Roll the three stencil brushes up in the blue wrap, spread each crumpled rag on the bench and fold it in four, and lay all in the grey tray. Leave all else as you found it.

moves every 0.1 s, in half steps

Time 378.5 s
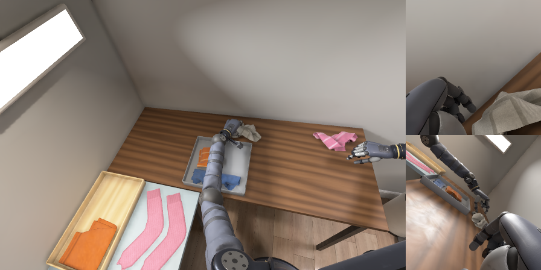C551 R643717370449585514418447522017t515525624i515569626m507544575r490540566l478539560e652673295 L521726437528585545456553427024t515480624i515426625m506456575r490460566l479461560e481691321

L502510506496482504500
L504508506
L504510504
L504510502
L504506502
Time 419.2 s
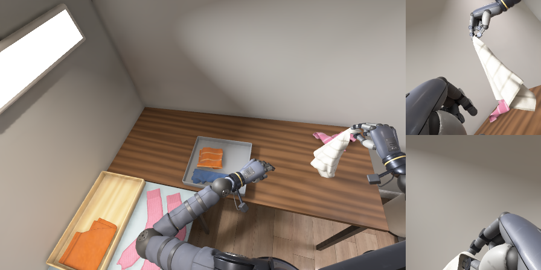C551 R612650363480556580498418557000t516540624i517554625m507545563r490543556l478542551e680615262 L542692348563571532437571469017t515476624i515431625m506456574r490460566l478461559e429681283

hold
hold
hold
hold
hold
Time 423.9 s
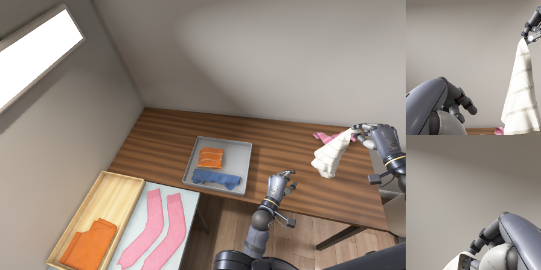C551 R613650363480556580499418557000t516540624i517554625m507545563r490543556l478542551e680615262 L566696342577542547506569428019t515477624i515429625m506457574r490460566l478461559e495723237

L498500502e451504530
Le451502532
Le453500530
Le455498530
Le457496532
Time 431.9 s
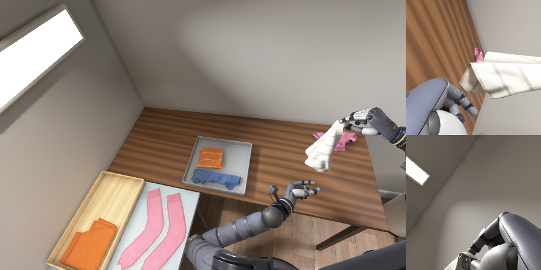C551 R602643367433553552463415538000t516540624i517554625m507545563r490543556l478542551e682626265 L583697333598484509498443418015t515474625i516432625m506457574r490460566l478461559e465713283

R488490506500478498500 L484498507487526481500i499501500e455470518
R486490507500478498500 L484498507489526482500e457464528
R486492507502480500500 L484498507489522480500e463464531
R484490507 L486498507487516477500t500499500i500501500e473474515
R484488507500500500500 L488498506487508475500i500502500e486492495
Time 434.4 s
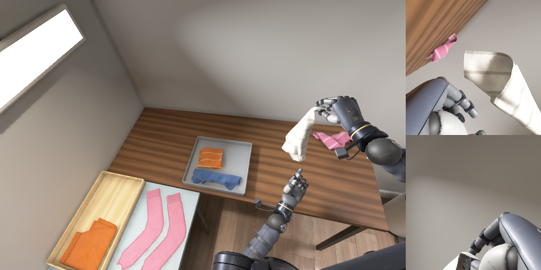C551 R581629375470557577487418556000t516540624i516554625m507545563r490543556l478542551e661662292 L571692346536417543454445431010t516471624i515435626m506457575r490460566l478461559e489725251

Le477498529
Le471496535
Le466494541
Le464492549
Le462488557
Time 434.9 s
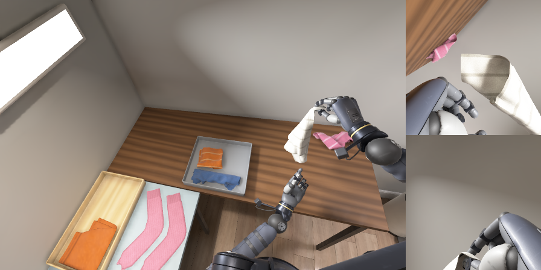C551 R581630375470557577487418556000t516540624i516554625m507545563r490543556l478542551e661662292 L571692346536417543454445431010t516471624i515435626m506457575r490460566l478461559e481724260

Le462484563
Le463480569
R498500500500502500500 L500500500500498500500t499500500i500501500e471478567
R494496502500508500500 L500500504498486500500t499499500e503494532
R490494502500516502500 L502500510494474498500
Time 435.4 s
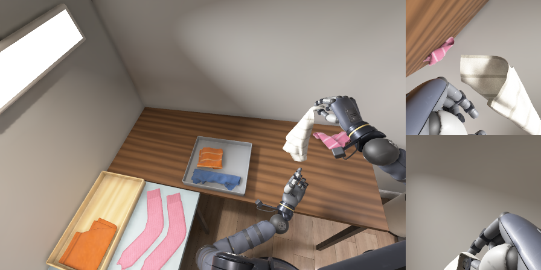C551 R580629376473557578489418556000t516540624i516554625m507545563r490543556l478542551e660662293 L571692347533417546458444428009t515470624i515436626m506457575r490460566l478461559e474720275

R486492501500520502500 L504498512492468498500
R488492502500522502500 L503500514492466500500
R488494502500522502500 L503502516494466500500
R490496502500522504500 L505502516494468500500
R492496502500518502500 L505500514494474500500
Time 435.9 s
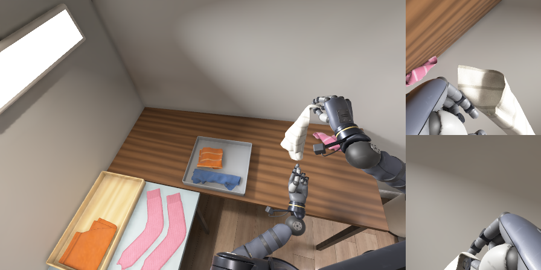C551 R577628376487557581503418557000t516540624i516554625m507545563r490543556l478542551e651663300 L572693351516420558480440423008t515470624i515436626m506457575r490460566l478461559e492724267

R494496502500514502500 L506500508494480498500
L502500504496488498500
hold
hold
hold
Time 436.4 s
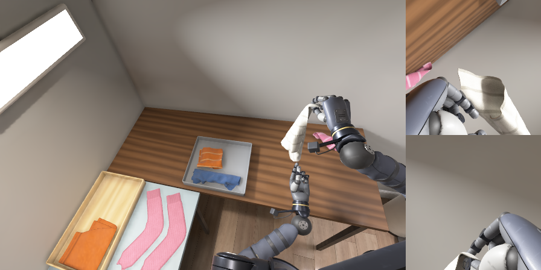C551 R577627376490557582506418557000t516540624i516554625m507545563r490543556l478542551e647662302 L572693352511422561486438423008t515470624i515436626m506457575r490460566l478461559e498725266

hold
hold
R502500500 L502498500
hold
hold
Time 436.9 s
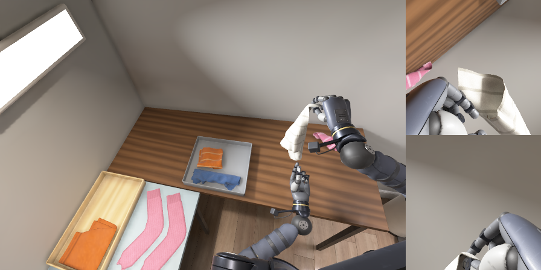C551 R577627376490557582506418557000t516540624i516554625m507545563r490543556l478542551e648662302 L572693352511422561485438423008t515470624i515436626m506457575r490460566l478461559e498725266

hold
R500500500
hold
hold
hold
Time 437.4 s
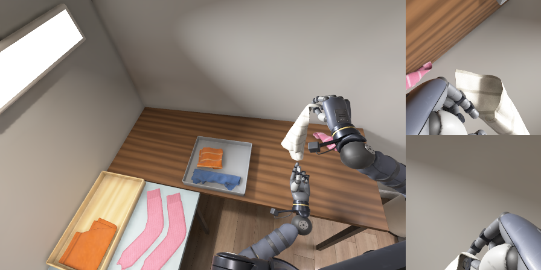C551 R577627376490557582506418557000t516540624i516554625m507545563r490543556l478542551e648662302 L572693352511422561485438423008t515470624i515436626m506457575r490460566l478461559e498725266

hold
hold
hold
hold
hold
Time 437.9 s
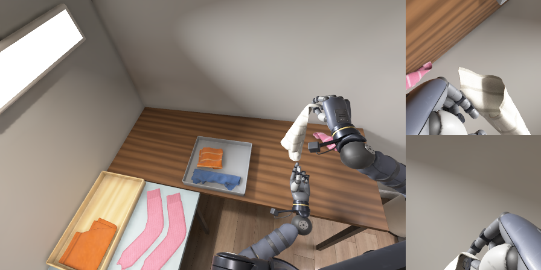C551 R577628376490557582506418557000t516540624i516554625m507545563r490543556l478542551e648662302 L572693352511422561485438423008t515470624i515436626m506457575r490460566l478461559e498725266

hold
hold
hold
hold
hold
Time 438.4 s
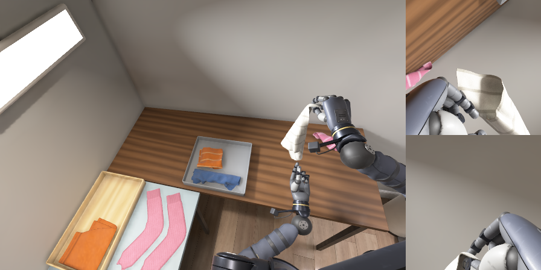C551 R577627376490557582506418557000t516540624i516554625m507545563r490543556l478542551e648662302 L572693352511422561485438423008t515470624i515436626m506457575r490460566l478461559e498725266

hold
hold
hold
hold
hold
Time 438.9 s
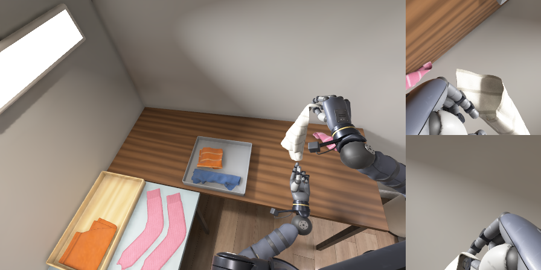C551 R577627376490557582506418557000t516540624i516554625m507545563r490543556l478542551e648662302 L572693352511422561485438423008t515470624i515436626m506457575r490460566l478461559e498725266

hold
hold
hold
hold
hold
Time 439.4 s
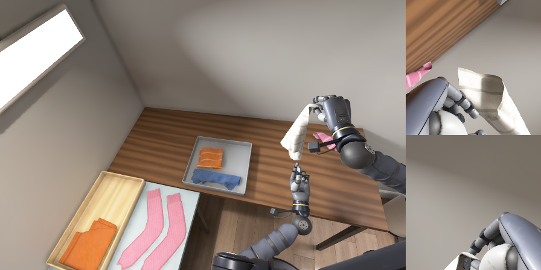C551 R577627376490557582506418557000t516540624i516554625m507545563r490543556l478542551e648662302 L572693352511422561485438423008t515470624i515436626m506457575r490460566l478461559e498725266

hold
hold
hold
hold
hold
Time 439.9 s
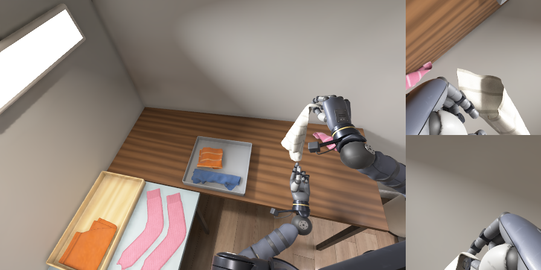C551 R577627376490557582506418557000t516540624i516554625m507545563r490543556l478542551e648662302 L572693352511422561485438423008t515470624i515436626m506457575r490460566l478461559e498725266

hold
hold
hold
hold
hold
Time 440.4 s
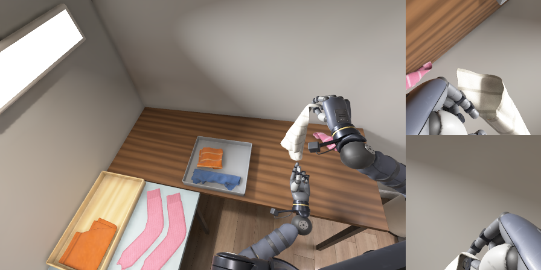C551 R577627376490557582506418557000t516540624i516554625m507545563r490543556l478542551e648662302 L572693352511422561485438423008t515470624i515436626m506457575r490460566l478461559e498725266

hold
hold
hold
L502498508502496500500
L503494518502492500500
L505488526500490500500
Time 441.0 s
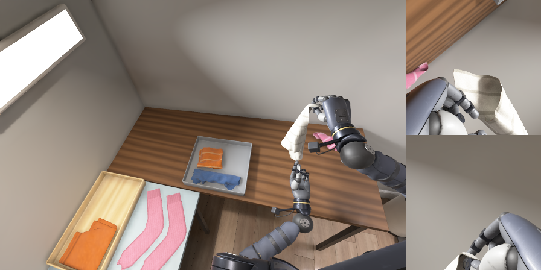C551 R577627376490557582505418557000t516540624i516554625m507545563r490543556l478542551e648662302 L572692355509421561488439422008t515470624i515436626m506457575r490460566l478461559e500725267

L505486532498488500500
L505486532500484500500e535492523
L505484528500484500500e531490533
L505484522500484500500e527490531
L503484516500486500500e525492527
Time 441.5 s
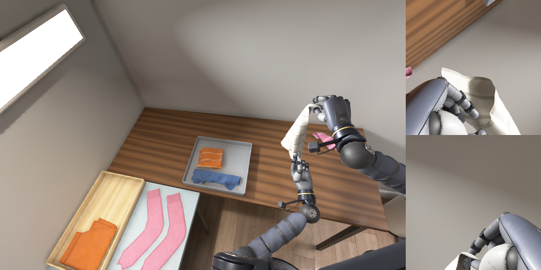C551 R577628377490557582505418557000t516540624i516554625m507545563r490543556l478542551e648662302 L573688362500421561499439421008t515470624i515436626m506457575r490460566l478461559e509723274

L502482510500490500500e515492523
L502480506e505494520
L502480502e499494518
L500480502e497496518
L500478502e497496520
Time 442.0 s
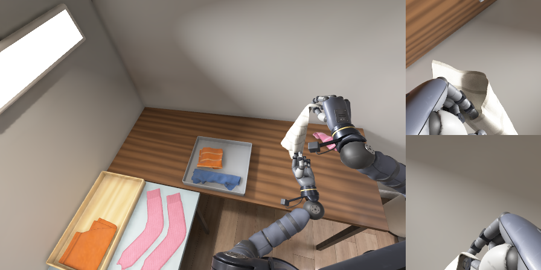C551 R577628376490557582505418557000t516540624i516554625m507545563r490543556l478542551e648662302 L574683364499421561502439421008t515470624i515436626m506457575r490460566l478461559e510721279

L500478502e497494520
L500482500e497494520
L500488500e495494516
L500492500e498496512
hold
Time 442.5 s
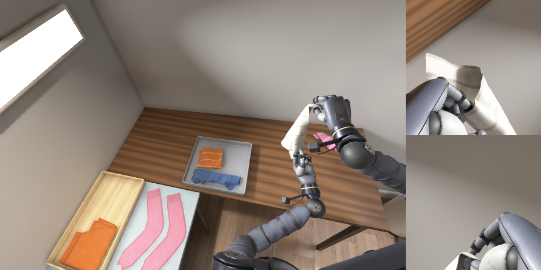C551 R577627376490557582505418557000t516540624i516554625m507545563r490543556l478542551e648662302 L574679364499421561502439421008t515470624i515436626m506457575r490460566l478461559e509720283

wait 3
L500502500t500498499i500503499
L502504500t501492498i501510497m500500498r500500498l501500499
L502506498t500496500i500505500m500499500r500500499l501500500
L502504498
L502504498t500500501i500500501m500500501r500500501l500500501
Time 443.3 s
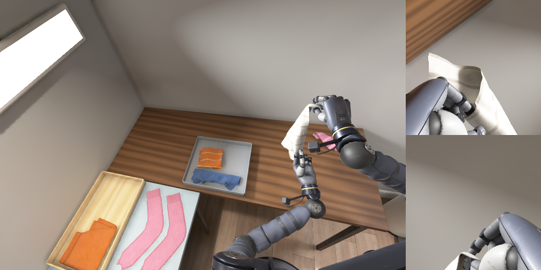C551 R577628376490557582506418557000t516540624i516554625m507545563r490543556l478542551e648662302 L574680364499421561502439421001t515465624i516442625m506456574r490460565l479461559e509720283

L502504500t500498500i501504500
Lt500497500
Lt500496500i500504500
Li500504500
Lt500497500i500504500
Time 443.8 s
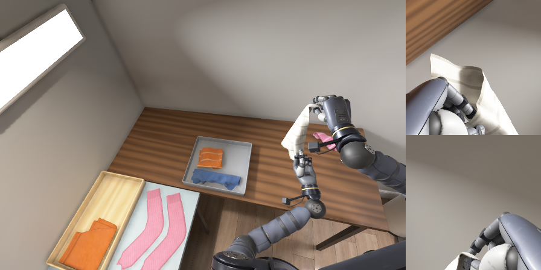C551 R577627376490557582506418557000t516540624i516554625m507545563r490543556l478542551e648662302 L574680364499421561502439421000t515462624i516446626m506456574r490460566l479461560e509720283

Lt500496500i501505499
Lt500495500i501506498
Lt500494500
Lt500493498i501507498
Lt502481493i503518493m500500497r500500498l500499498
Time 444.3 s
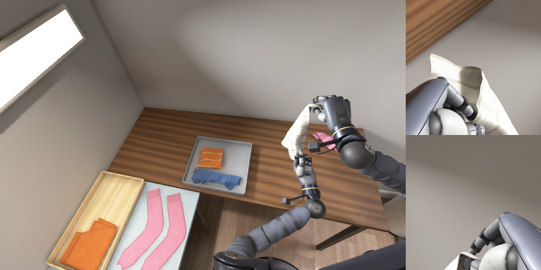C551 R577627376490557582506418557000t516540624i516554625m507545563r490543556l478542551e648662302 L574680364499421561502439421000t515461626i516447626m506456574r490460566l479461560e509720283

Lt504470486i506529486r500500497l501500497
Lt504466483i506532482m500500497l501500497
Li505532482m500500497r500500497l501500497
Lm500500497r500500497
Lm500500497r500500497l500500498
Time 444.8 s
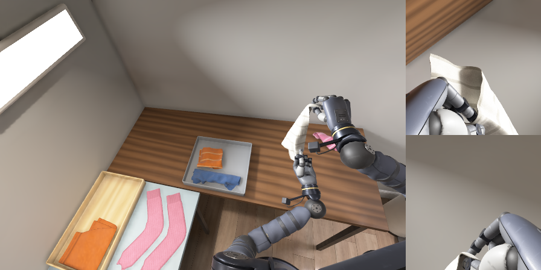C551 R577627376490557582506418557000t516540624i516554625m507545563r490543556l478542551e648662302 L574680364499421561502439421000t515462625i517448626m506456570r490460562l479461556e509720283

Lm500500497r500500497l500500498
Lm500500497l500500498
Lm500500497r500499497l500499498
R504500500 L498500500498502500500m500500497l500499498
R510500498 L496500502498510502500
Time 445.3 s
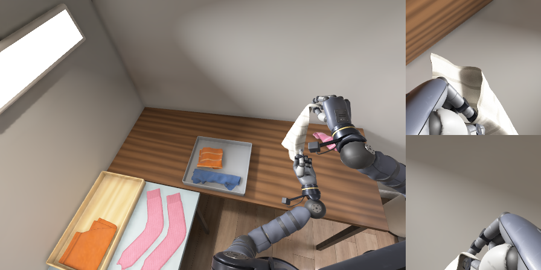C551 R578628377490557582505418557000t516540624i516554625m507545563r490543556l478542551e648662302 L574680364499421562501438421000t515462625i517448626m506456565r490459558l479460552e509720283

R518502497498502498500 L492500506498520502500m500499498r499499498l500499499
R526504497 L486498507496528502500
R530504497 L484498509496532502500m500499499l500499499
R530506497498500498500 L484498509496534504500r500498499
R530506497 L486498509496534504500
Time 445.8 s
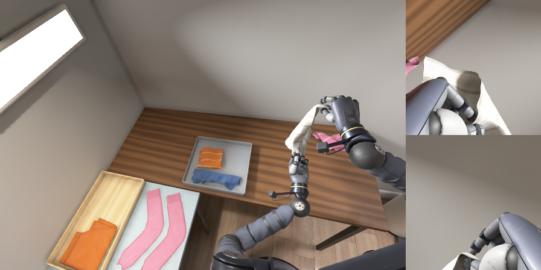C551 R584629376492558581505419558000t516540624i516554625m507545563r490543556l478542551e653663299 L572680366516424562483435425000t515462625i517448626m506455563r490458556l478458551e494720285

R530508497498502498500 L486496509496536504500e423482527
R530510497 L488496510496536504500e421474533
R530510497498502500500 L488496512496534504500
R528508495496500500500 L488498512494534502500
R528510495496500498500 L488496512494534502500
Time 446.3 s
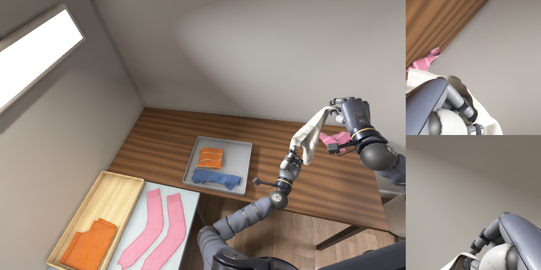C551 R592631375493559580505420560000t516540624i516554625m507545563r490543556l478542551e659664294 L569680368537427557463432437000t514461625i517448626m506455563r490457556l478458551e475713292

R526512495 L488494510496536504500
R526514497498502498500 L488494512496536504500
R526514497 L489494514496534504500
R526514495498502498500e523500479 L489494514496534504500
R526518495 L491492514496534504500
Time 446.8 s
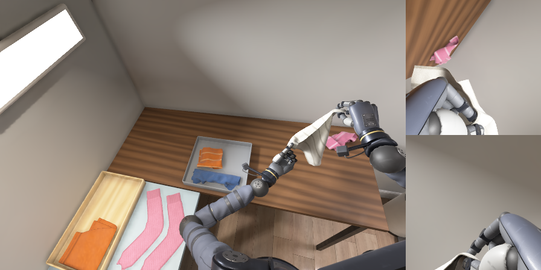C551 R600635374495561579504421561000t516540624i516554625m507545563r490543556l478542551e664665289 L567678371556431545447428455000t514461625i517448626m506455563r490457556l478458551e459701300

R528520495 L491490514496534504500
R530524495498500498500 L491488516496532506500
R532526495496502498500 L493486516494530512500
R534534493496502498500 L495484516493526520500e468408551
R536540491496502498500 L493482520493522524500e472398551
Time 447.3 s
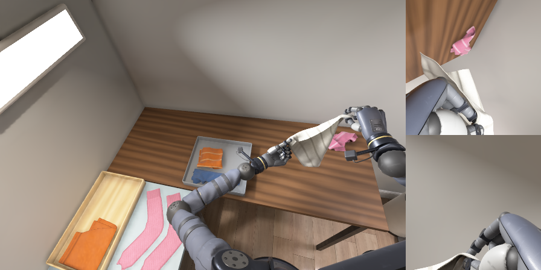C551 R608642373497563578503422563000t516540624i516554625m507545563r490543556l478542551e670668281 L566675374573438531444421475000t514461625i517448626m506455563r490457556l478458551e450684309

R536546491496502498500 L495480520493520528500e480396547
R534548493496502498500 L497478522493520528500e490398544
R530550493 L501478522493520528500e503412538
R528552493496502498500 L503478522493520528500e509422532
R526552493496502496500 L507476520493520528500
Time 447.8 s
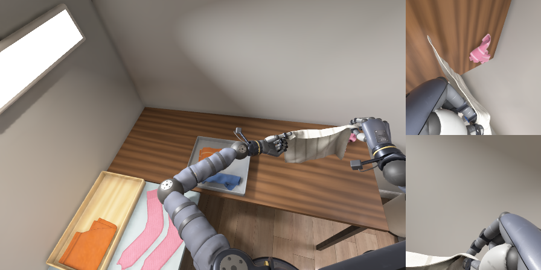C551 R616654371499565576503424565000t516540624i516554625m507545563r490543556l478542551e675672270 L566671379588458520460409488000t514461625i516448626m506455563r490457556l478458551e449660320

R522552495496502496500 L511476518493520526500
R518548497 L513480515493516524500
R512538498 L512484512495512520500
R508524498498500498500 L508488508498508512500
hold
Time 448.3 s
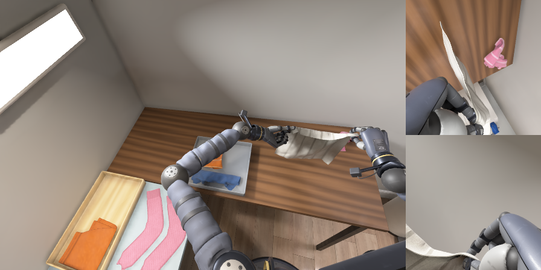C551 R621666370502567575502425567000t516540624i516554625m507545563r490543556l478542551e677676264 L569667383597479508479402498000t513461625i516448626m506455563r490457556l478458551e455649326

hold
L498500500500500500500
L500500500
hold
hold
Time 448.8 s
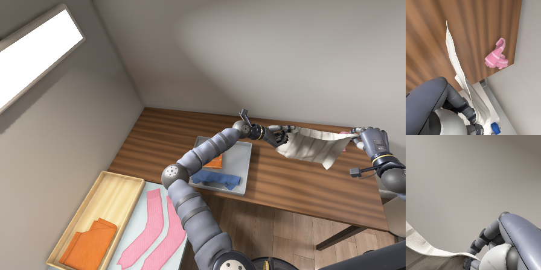C551 R621666370502567574501426567000t516540624i516554625m507545563r490543556l478542551e677675264 L569667383598479508479402498000t513461625i516448626m506455563r490457556l478458551e455649327

hold
hold
hold
hold
hold
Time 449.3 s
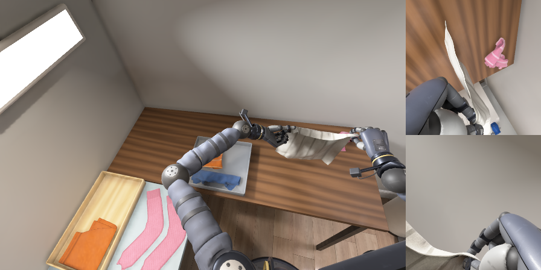C551 R621666370502567574501426567000t516540624i516554625m507545563r490543556l478542551e677675264 L569667383597479508479402498000t513461625i516448626m506455563r490457556l478458551e455649327

hold
hold
hold
hold
hold
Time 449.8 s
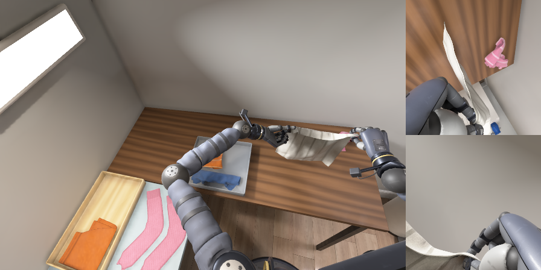C551 R621666370502567574501426567000t516540624i516554625m507545563r490543556l478542551e677675264 L569667383597479508479402498000t513461625i516448626m506455563r490457556l478458551e455649327

hold
hold
hold
hold
hold
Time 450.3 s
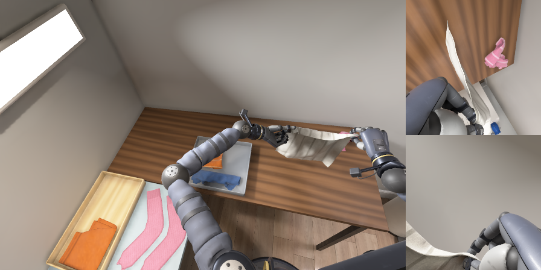C551 R621666370502567574501426567000t516540624i516554625m507545563r490543556l478542551e677675264 L569667383597479508479402498000t513461625i516448626m506455563r490457556l478458551e455649327

hold
hold
hold
hold
hold
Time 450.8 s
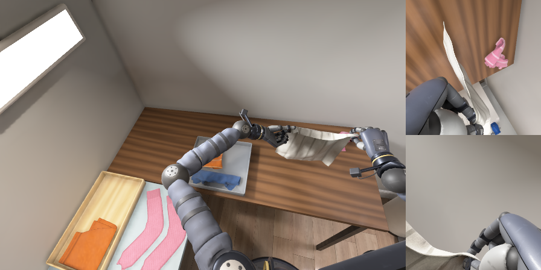C551 R621666370502567574501426567000t516540624i516554625m507545563r490543556l478542551e677675264 L569667383597479508479402498000t513461625i516448626m506455563r490457556l478458551e455649327

hold
hold
hold
hold
hold
hold
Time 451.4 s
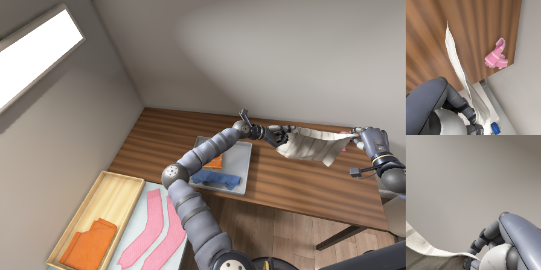C551 R621666370502567574501426567000t516540624i516554625m507545563r490543556l478542551e677675264 L569667383597479508479402498000t513461625i516448626m506455563r490457556l478458551e455649327

Le500518498
Le502540496
Le506550496
Le508552494
Le512554494
